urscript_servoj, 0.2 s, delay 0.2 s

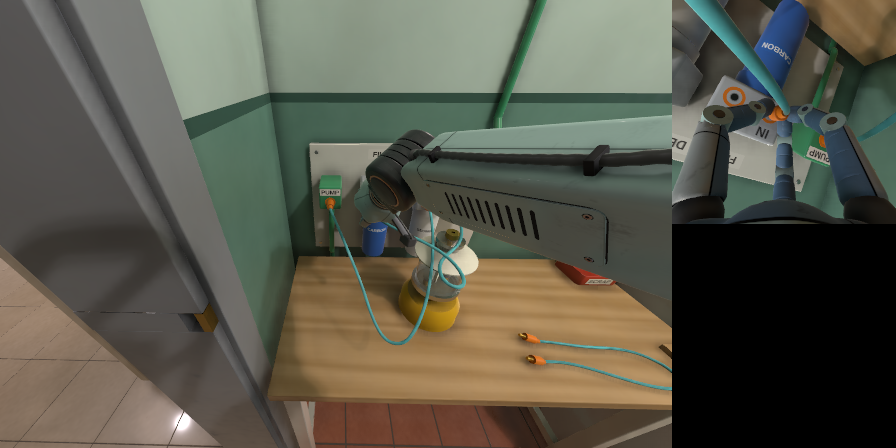R joints -24 -8 100 -37 33 -49, 564 148 252, 74 4 -67, -6 100 -1, 11, tips 0 -20 145, 5 7 145, -9 6 148. Torso joints 21. Base. Camera 111 213 523, 82 3 -57, 4 -100 0
servoj([-0.4263, -0.1400, 1.7425, -0.6407, 0.5799, -0.8535])
rq_move(236)
set_thumb([0.000, -0.020, 0.145])
set_index([0.005, 0.007, 0.145])
set_middle([-0.009, 0.006, 0.148])
set_torso([0.021])
set_base([0.000, 0.000, 0.0000])

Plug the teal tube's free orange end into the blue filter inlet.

servoj([-0.4218, -0.1341, 1.7355, -0.6354, 0.5731, -0.8558])
rq_move(255)
set_thumb([0.000, -0.005, 0.139])
set_index([0.001, -0.002, 0.141])
set_middle([-0.005, -0.005, 0.144])
set_base([0.000, 0.000, 0.0002])
